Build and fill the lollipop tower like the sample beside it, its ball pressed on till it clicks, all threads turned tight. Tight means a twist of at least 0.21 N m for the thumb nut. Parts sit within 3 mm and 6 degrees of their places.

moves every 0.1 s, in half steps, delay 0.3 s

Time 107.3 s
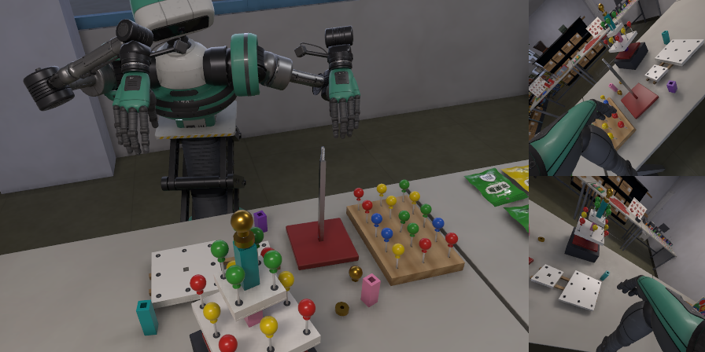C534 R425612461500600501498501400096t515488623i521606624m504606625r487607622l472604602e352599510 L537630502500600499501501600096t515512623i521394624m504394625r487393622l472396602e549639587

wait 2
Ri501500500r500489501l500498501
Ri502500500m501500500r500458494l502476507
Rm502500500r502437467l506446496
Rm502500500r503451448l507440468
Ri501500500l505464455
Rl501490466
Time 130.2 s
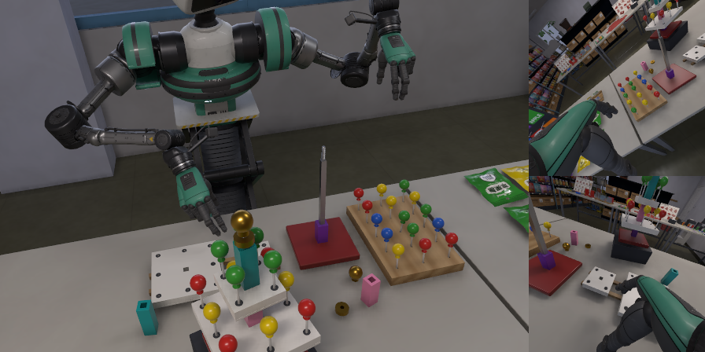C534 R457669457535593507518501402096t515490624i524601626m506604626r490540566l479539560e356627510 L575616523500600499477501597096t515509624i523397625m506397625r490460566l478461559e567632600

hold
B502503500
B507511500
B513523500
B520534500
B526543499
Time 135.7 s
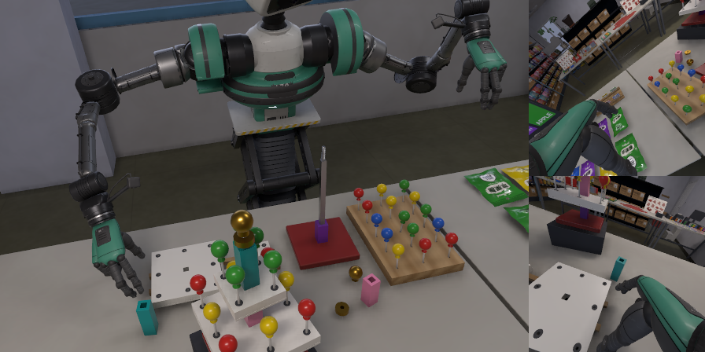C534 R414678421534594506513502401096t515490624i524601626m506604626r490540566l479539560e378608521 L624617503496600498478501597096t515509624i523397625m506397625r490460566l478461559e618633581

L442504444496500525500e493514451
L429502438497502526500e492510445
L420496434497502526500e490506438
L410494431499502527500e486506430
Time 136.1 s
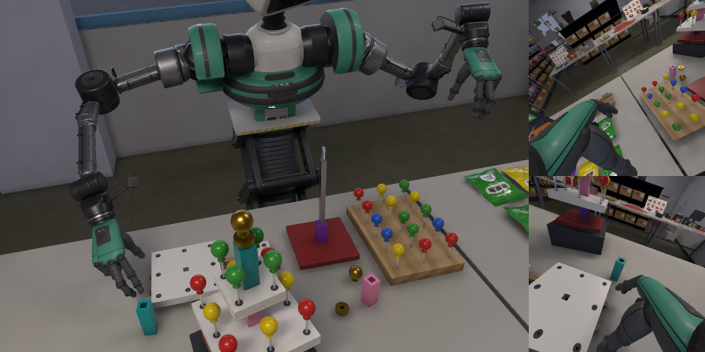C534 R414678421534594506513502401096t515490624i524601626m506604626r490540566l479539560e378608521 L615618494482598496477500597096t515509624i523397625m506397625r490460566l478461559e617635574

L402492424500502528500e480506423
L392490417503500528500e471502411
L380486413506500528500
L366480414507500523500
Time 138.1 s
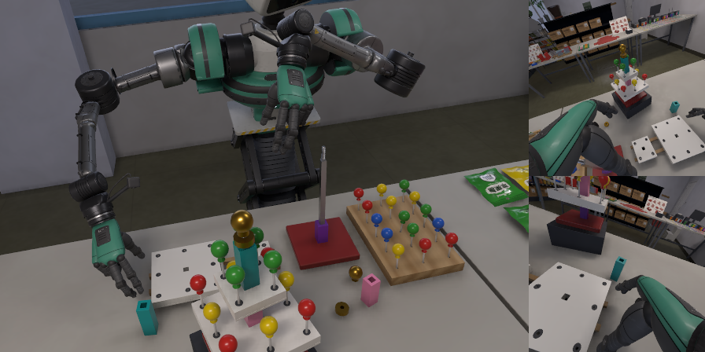C534 R414678421534594506513502401096t515490624i524601626m506604626r490540566l479539560e378608521 L493603443463593493473496596096t515509624i523397625m506397625r490460566l478461559e574598502

hold
hold
L492522497500502500500
L483546492
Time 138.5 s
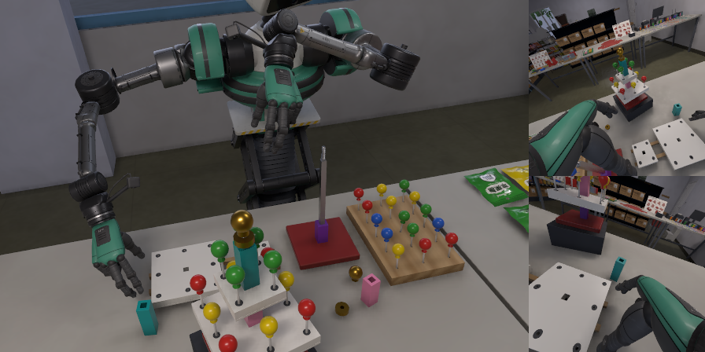C534 R414678421534594506513502401096t515490624i524601626m506604626r490540566l479539560e378608521 L490603443467594490470500596096t515509624i523397625m506397625r490460566l478461559e571594501

L476568489
L470584486
L466594485
L464596484e481538498
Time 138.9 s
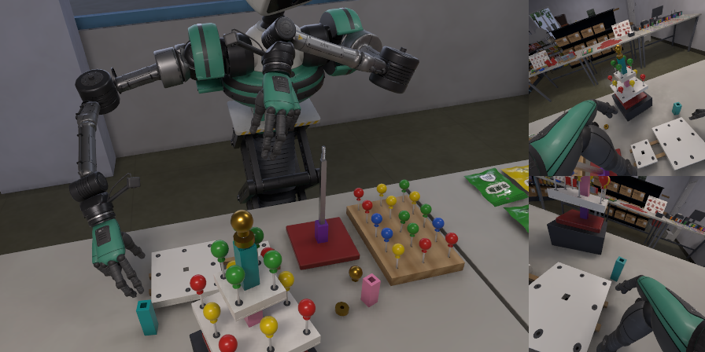C534 R414678421534594506513502401096t515490624i524601626m506604626r490540566l479539560e378608521 L488608442467594490471500596096t515509624i523397625m506397625r490460566l478461559e570597501

L467596484e478536498
L466596485e474538500
L466594485e470538502
L466596485e469536504
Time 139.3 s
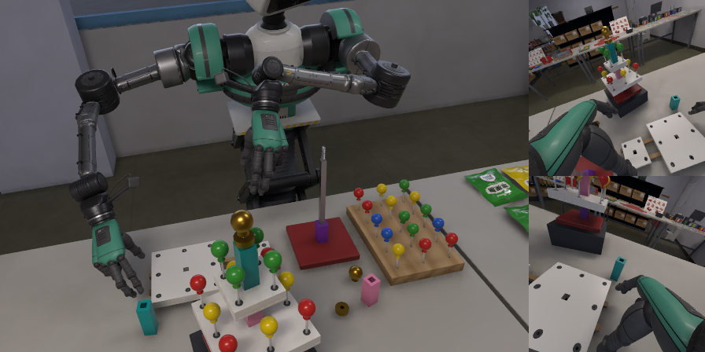C534 R414678421534594506513502401096t515490624i524601626m506604626r490540566l479539560e378608521 L481628439467594490471500596096t515509624i523397625m506397625r490460566l478461559e566605500

L466596485e468520502
L467596484e462516503
L471590485e462526506
L476586489e463542511
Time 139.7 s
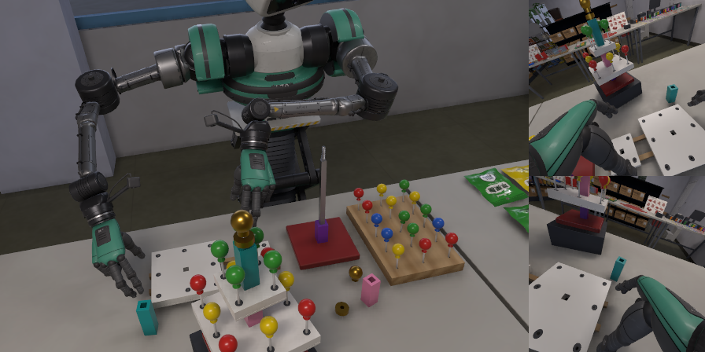C534 R414678421534594506513502401096t515490624i524601626m506604626r490540566l479539560e378608521 L473649435467594490471500596096t515509624i523397625m506397625r490460566l478461559e559614501

L485570493e474540513
L494548498
L500524500
hold
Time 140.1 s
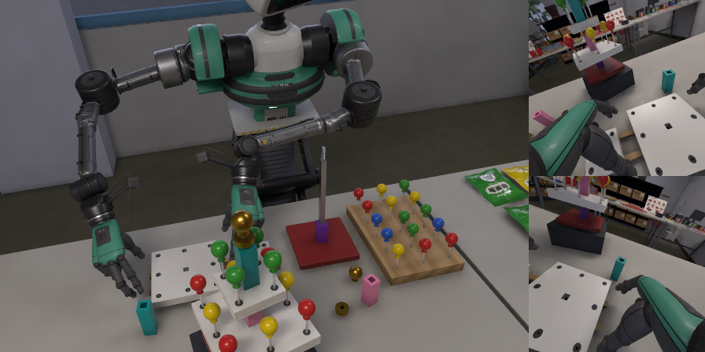C534 R414678421534594506513502401096t515490624i524601626m506604626r490540566l479539560e378608521 L467670432467594490471500596096t515509624i523397625m506397625r490460566l478461559e551620502

hold
hold
L500500500
R500508500 L498506499
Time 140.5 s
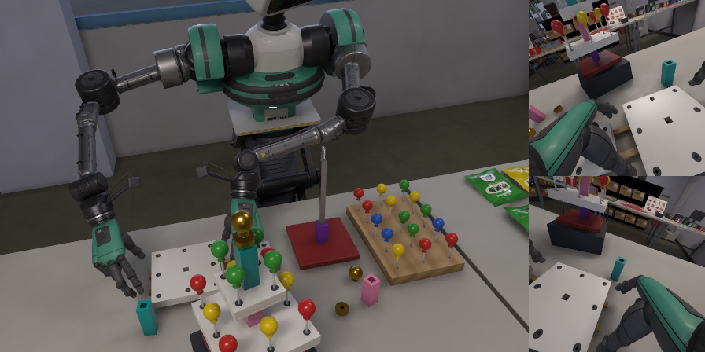C534 R414678421534594506513502401096t515490624i524601626m506604626r490540566l479539560e378608521 L466677432467594490471500596096t515509624i523397625m506397625r490460566l478461559e549623503

R503524500 L497520498499502502500
R504534501500498500500e506508489 L495528496
R504532501e505504491 L495530496
R506520499 L491520498
R513510503 L488510498
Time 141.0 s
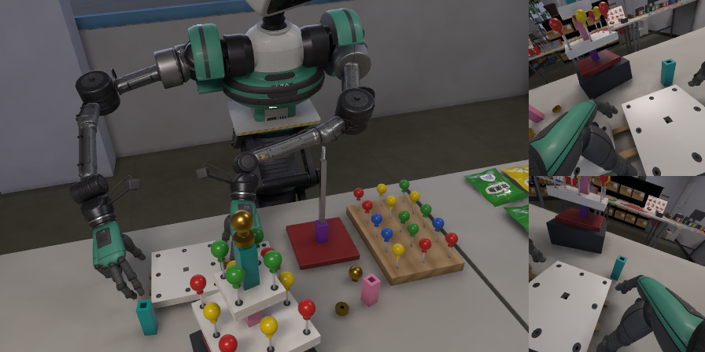C534 R414680421534594506513502401096t515490624i524601626m506604626r490540566l479539560e378609520 L465678431466594490472500596096t515509624i523397625m506397625r490460566l478461559e548624503

R518500504 L484500498
R521498506 L481500498
R516498505 L483498499
Li502500500
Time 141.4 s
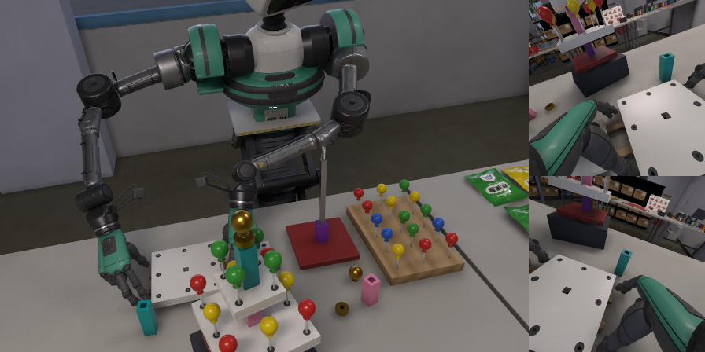C534 R415685421534594507514502401096t515490624i524601626m506604626r490540566l479539560e379610519 L463683430466594490472500596096t515509624i523397625m506397625r490460566l478461559e545626504

R509492502t504500500 L492490501t504500500
R509474502i503502499 L492474501t506500500i504499500
R509448502t505499500i504502499 L493448502
R512424504t506499500 L496422505t508501501i505500501e516464487
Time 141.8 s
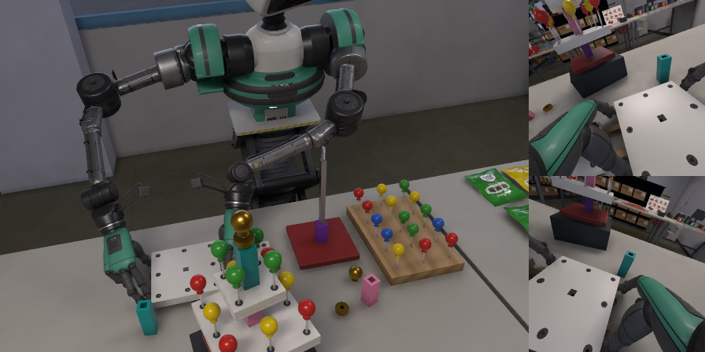C534 R418685422533594506513502401096t512491624i521602626m506604626r490540566l479539560e379609519 L462683430467594490471500596096t511509623i521397625m506397625r490460566l478461559e542626505

R521408509t507499501i505503499 L505404507t508501501
R530398511i506503499 L513396510t509501500i505500500
R540398517501500498500t508500501 L523394516t509500500i505499500e544440484
R549400521t509500500i507504498 L533396519500504503500t510500500e555430485
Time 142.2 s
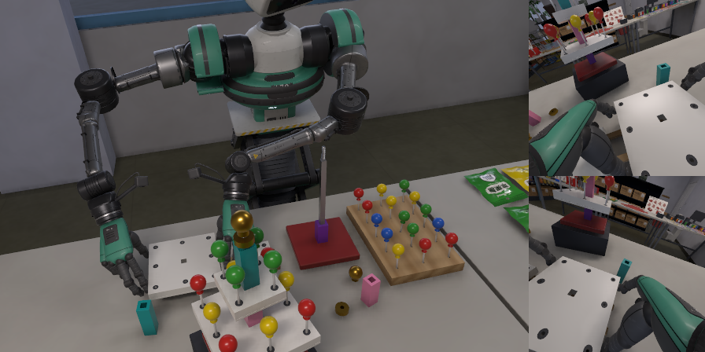C534 R418678422533594506513502401096t512491623i521601626m506604626r490540566l479539560e377606521 L461676430467594490471500596096t511509623i521397625m506397625r490460566l478461559e544622503

R560404527 L543404524t510500501i506498500e560436492
R570412530500500497500t509499500i507504498 L552412528502504501500t511500501e565452498
R579420535t509499500i507504498 L559418532500504500500e570464505
R585428537501500498500t510498500i506504498 L565424534500506500500t511501500e573472512
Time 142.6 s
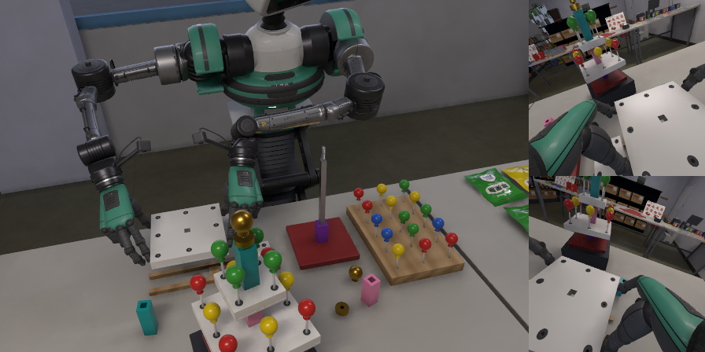C534 R423657424533594506512502401096t512491624i522602626m506604626r490540566l479539560e376600525 L467655432467594489471501596096t512509623i523397625m506397625r490460566l478461559e555610500

R591430539i506505497 L569428535t512501500e575474519
R593434541500500497500i506506497 L571432536e574476523
R593438543t511498500i507506497 L573436537502504501500e573480527
R594438542501500498500i507507497 L573436537502506501500t512501500e574480533
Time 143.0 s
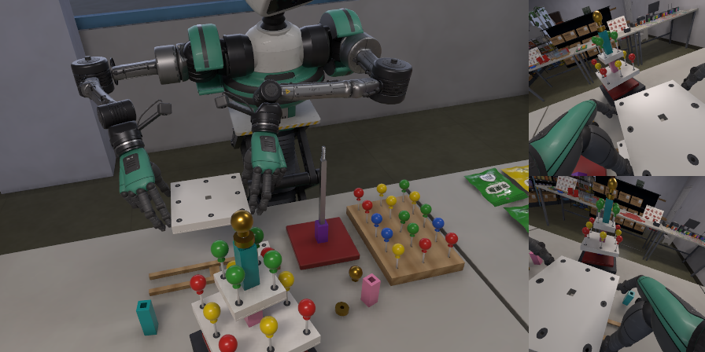C534 R436639430533594505510501401096t513491624i523603625m506604625r490540566l479539560e375599526 L480637438467594490473501596096t513509624i523397625m506397625r490460566l478461559e571602501

R593436541t512498500i507507496 L571436536
R590438541500500497500i507508496 L569438535500504503500t512501500
R578448537t513497499i507508496 L558446530t513501500i506500500
R562460529t513496499i507508496 L541460525500504500500t513502500
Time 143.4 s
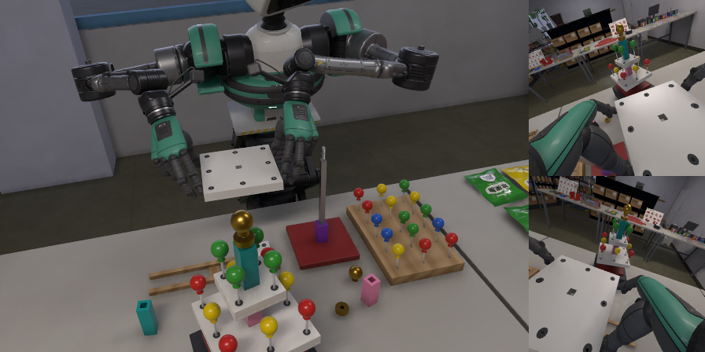C534 R455624439533594504508502400096t513491624i524603625m506604625r490540566l479539560e378600519 L500622446467594491475501597096t514509624i523397625m506397625r490460566l478461559e587597507

R542474518i507508496 L519474518
R524488511i506508496 L501488508502504501500t514502499
Rt513496499i506508496
Ri507508496 L488496503t514503499
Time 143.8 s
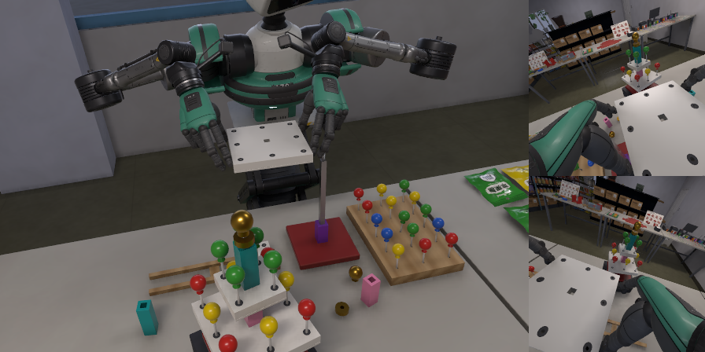C534 R470614445533594504508502400096t514492624i524605624m506604625r490540566l479539560e384602508 L515611452466594490476501597096t513508624i524396625m506397625r490460566l478461559e599595515

R512498504t514495499i507508496 Li506502500
R518498504t514495498i507508495 L495496503t515503499
R536498503t514495498 L513498503t515502499
R559500503501500498500 L533498503
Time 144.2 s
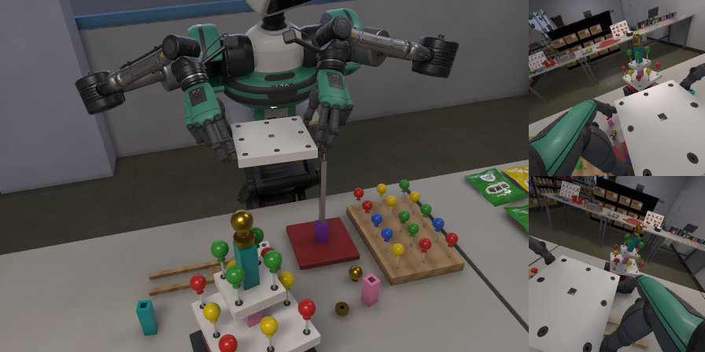C534 R471612446533594504508502400096t514492624i524606624m506604625r490540566l479539560e385602506 L516610452466594491477501597096t514509624i524396625m506397625r490460566l478461559e600595516

R579500504 L554498502502502501500e535502533
R592498504500498497500t516495499 L567498502t515501499e540502542
R594498503500498497500t517496499i507507496 L570496502t515500499i505502501
R587500506t515496499i507506496 L563498504
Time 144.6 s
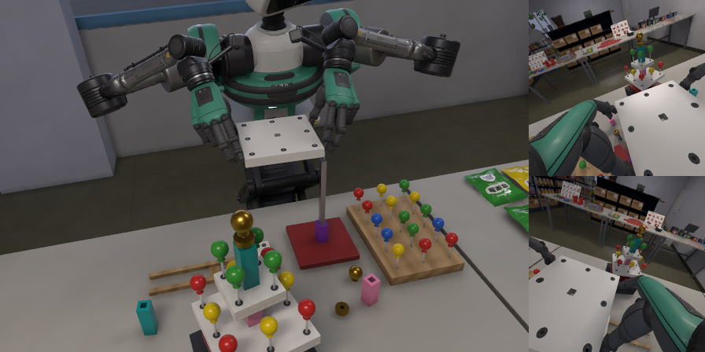C534 R475612446533594504508502400096t514491624i524607624m506604625r490540566l479539560e389603502 L520610452467594491477501597096t515510623i524396625m506397625r490460566l478461559e603595519

R573508507t515497499i507506496 L549508503502500501500t514499499
R555514505t508505502i502499500m500496500 L530514504t511498500
R533518503t503525504i500486504m500487500r500500498l500501498 L509518502t509497501
R516524505t503543502i499476505m500479499r500500497l501500497 L493522502t509497501
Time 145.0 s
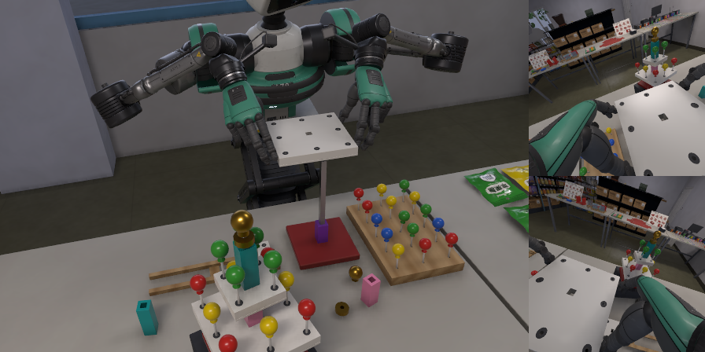C534 R491612446533594505508503400096t514490624i524608623m506604625r490540566l479539560e401605490 L537609452467594492477500597096t515510623i524397625m506397625r490460566l478461559e612597529

R509526505t504535502i501480504m500486500r500500497l501500497 L488526503t505497501
R508528506t503510501i503492502m500499501r500500497l501501497 L490528503t506496501
R509530507t502487501i504503500m500509501r500500497l501500497 L492530501t506496501
R509532507t502480500i505507499m500511500r500500497l500500498e493508505 L492530501t508497501
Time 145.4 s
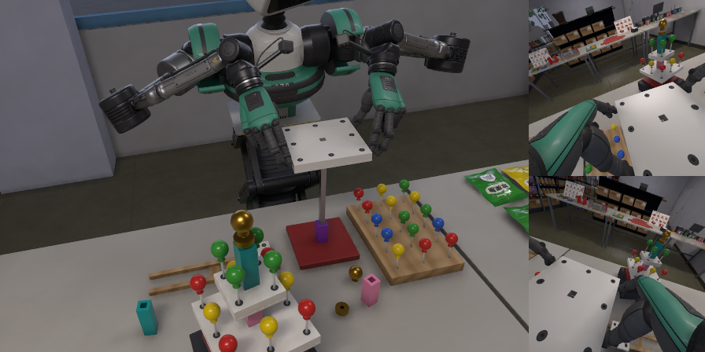C534 R499616446533594505507502400081t511502626i520601626m506594626r490540565l479539558e406606487 L544613452467594492477500597096t513509623i524397625m506397625r490460566l478461559e615599533

R508532506t503481499i505507499m500509500r500501497l500500498 L490530503e503508505
R506526505t503484498i505505499m500507500r500501497l500501498 L490528503t508498500
R506514502t504488498i504504499m500505500 Li505504501
Rt504490498i504504499r500501500l500501500 L489506501
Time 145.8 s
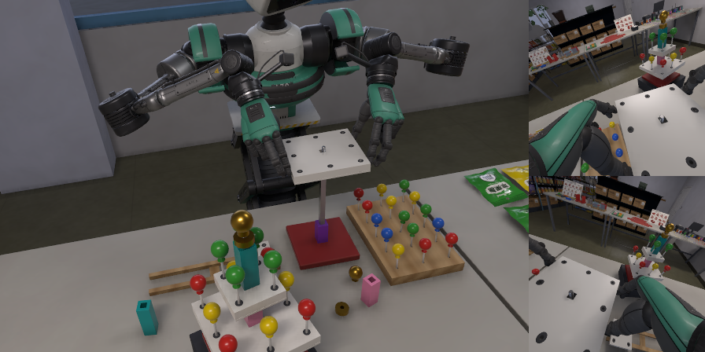C534 R499623446533594504506502400060t512517628i519593628m506591626r490540561l479539555e404609488 L544620452467594492476500597096t510508623i524396625m506397625r490460566l478461559e616602534

R506502502t504492499i504504499m500502499r500501502l500500501
Rr500500503l500500502 Li504505502
Rt505495500m500501500l500499503 Li504506502
Ri504504499m500501500r500499502
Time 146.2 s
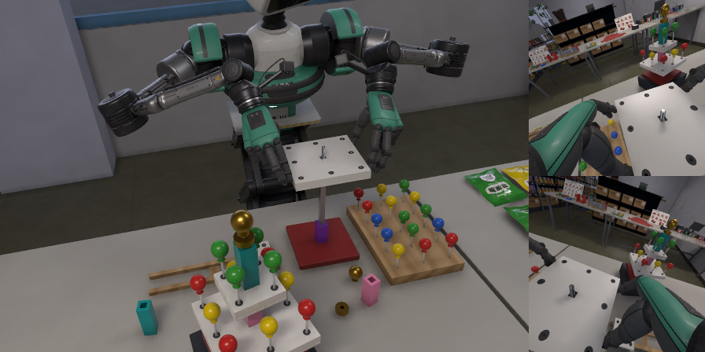C534 R500627446533594504507502400083t510500626i519597627m506600626r490541558l479540552e403610489 L544624453467594492476500597096t512508623i524395624m506397625r490460566l478461559e616603535

Rr500499502
Rt505496500l501500501
Rt505496500i504504499r500500502l501500501
R506502502l500500501 L489502504
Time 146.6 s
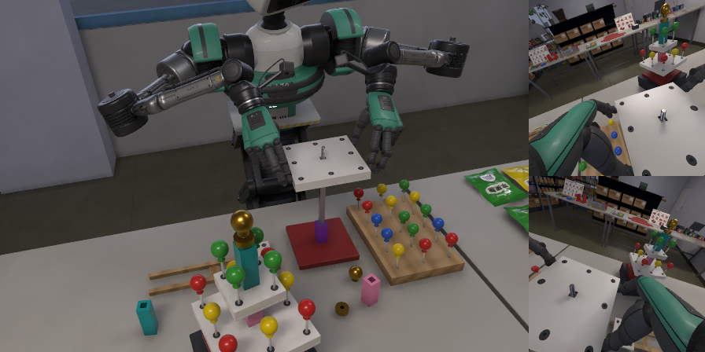C534 R499627446533594504507502400088t510497625i520598627m506601625r490541561l478540555e403610489 L544624452467594492476499597096t512507623i524396625m506397625r490460566l478461559e616603535

R508520503l500500501 L490520503499504502500i504506501
R508540503502498501500m500501500 L490544503499504504500
R508564503502498504500 L490568503t506498501
R507578501 L490582503499502504500
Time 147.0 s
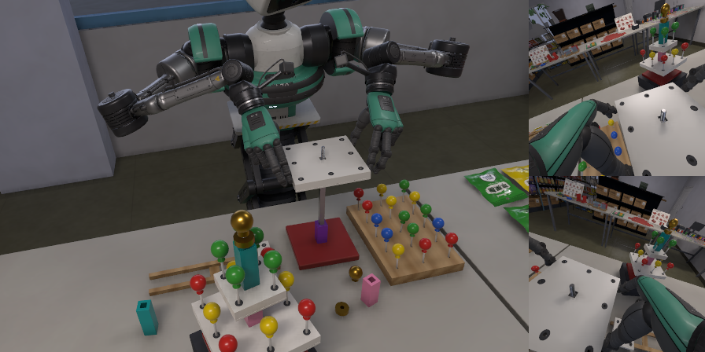C534 R499628446533594504507502400089t510496625i520598626m506602625r491541563l479539557e403610490 L544624452467594492476500597096t512507623i524396625m506397625r490460566l478461559e616603535

R506584502500496503500 L490588503499502504500i505506502
R508582503l500500501 L490588503499504504500i505507502e503528512
R508580503t505497500 L490584503499504504500i505508502e501522508
R508578503 L490580503i505508502
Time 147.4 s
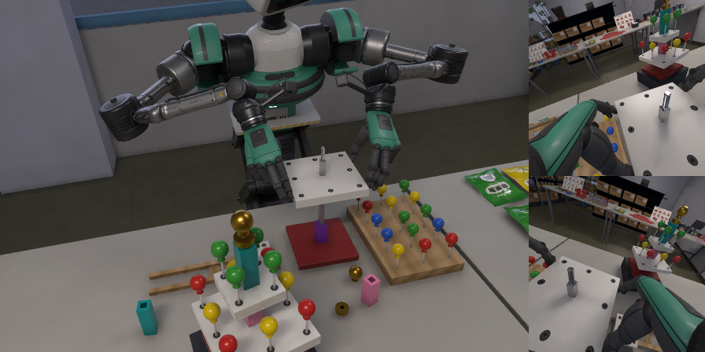C534 R499638446531595505507503400090t509495625i520599626m506603625r491541564l479539557e402614491 L544635452466594492476499597095t513507623i523397625m506397625r490460566l478461559e617608538

R508570503e499518507 L489568504i505508502
R508560503 L489558504i505508502
R506544502 L489544504i505508502
R505532504 L489532504i505508502
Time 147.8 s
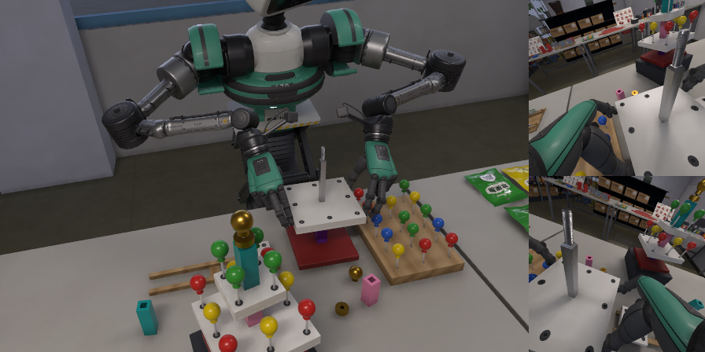C534 R499658446529595505508503400091t509495624i519599626m506603625r491541564l478539558e402621494 L544657452464593492476499597094t514507623i523399625m506397625r490460566l478461559e617614540

R505516504 L492516504i505508502
R500506503 L493504505
R499502502 L495502503
R499500502 L498500503t503500500i503507501
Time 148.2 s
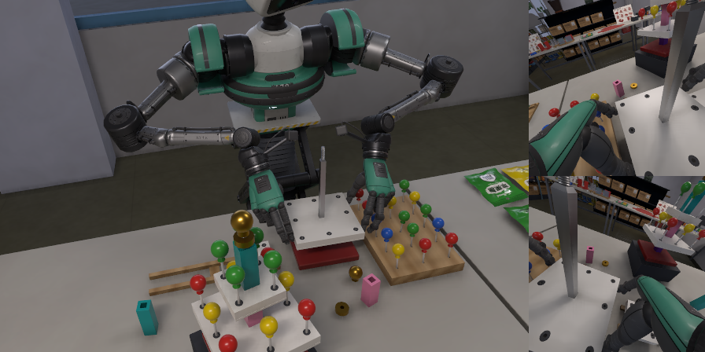C534 R499668446529595505508503400091t509494624i519599626m506603625r491541564l478539558e401623495 L544667452463593492475499597093t514506623i523400626m506397625r490460566l478461559e617618541

R499500502 Li502506501
R499500502r500500501 L496500505500502500500i502505501
R499498502 L496498505i501503501
R497498500 L498498503
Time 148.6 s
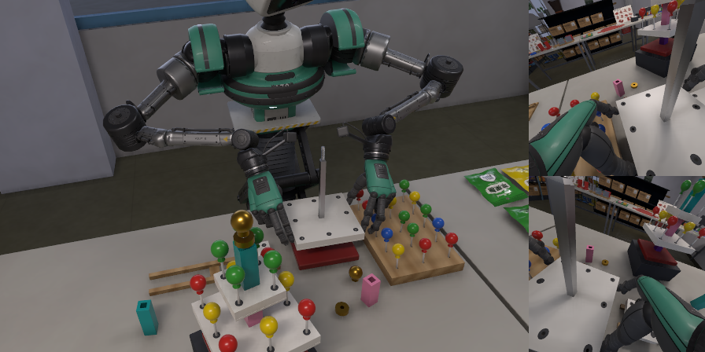C534 R499669446530595505508503400093t511494624i521600626m506603625r491541564l478539558e401623496 L545667452463593492476499597092t517506624i526401626m506397625r490460566l478461559e617618542

L499498502i500502500
R498500499 L500498503i499501500
R497500500 Li499499499
R494500501 L503500502t498502501i499498500
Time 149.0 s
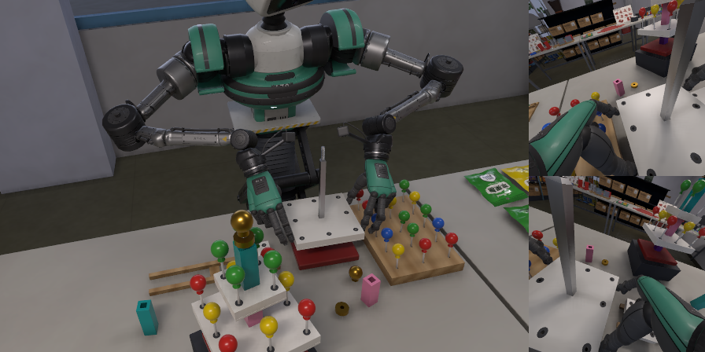C534 R498669446530595505509503400093t513493624i523601626m506603625r491541564l478539558e400623496 L545667453463593492476499597090t518505624i526403627m506397625r490460566l478461559e617618542

R493500499 L507500501t497504500i499495499
R491500498t501498499i500503499r500500502l500500501 L509500502i499495499
R493498499 L506498502
Li500497499
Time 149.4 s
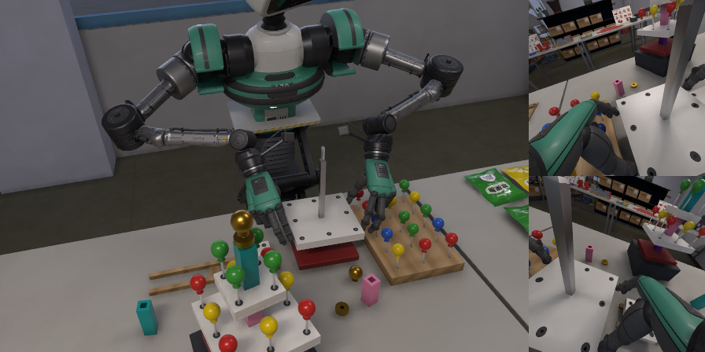C534 R497669446530595505509503400094t514493624i523600626m506603625r491541564l478539558e400623496 L545667453463593492477499597092t518507624i525402627m506397625r490460566l478461559e617618543

R500500500t500499500
hold
R497498500 L503498500t500495501i500499500m500502500
R481490498 L506482499t500489501i500505500m500508500
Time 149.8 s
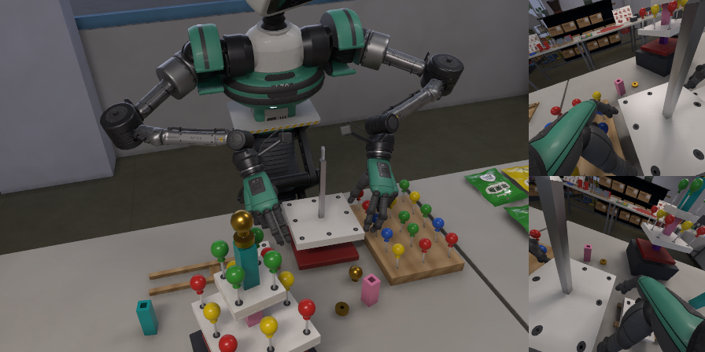C534 R496669446530595505509503400096t515491624i523601626m506603625r491541566l478539559e399623497 L547667453463593492477499597096t515509624i524398626m506397625r490460566l478461559e618618543

R462478493499500502500 L507464498t500486501i500509500m500512500
R440464488 L506458474499494504500t499488500i500510499m500512500
R424454486499498502500 L501466444498490506500t499490500i500509499m500512500
R412460476500494503500 L495482422497486508500t500496500i500510500m500511500e473502450
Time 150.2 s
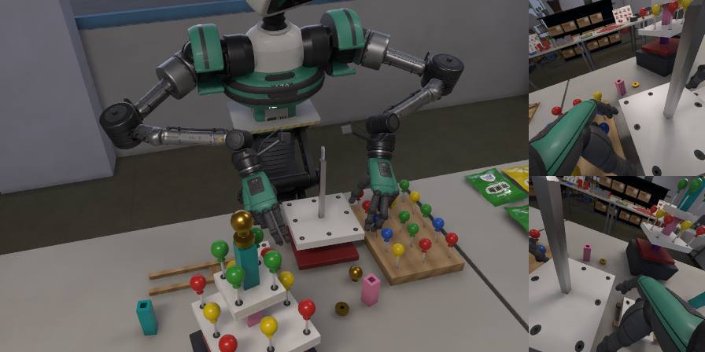C534 R495668446530595506509503400096t515490624i523601626m506603625r491541566l478539559e397622498 L547667453463593492477499597093t515507624i524399626m506398625r490460566l478461559e618617544

R408470468499492504500 L493494410495482509500t500496500i500505500m500505500e464506443
R409480463499490504500 L491502406495482509500t500497500i500505500m501503500
R413488464499488504500 L491502406494482511500i500504500
R431492471499490504500 L492502407494480511500t500497500i500502500m500503500
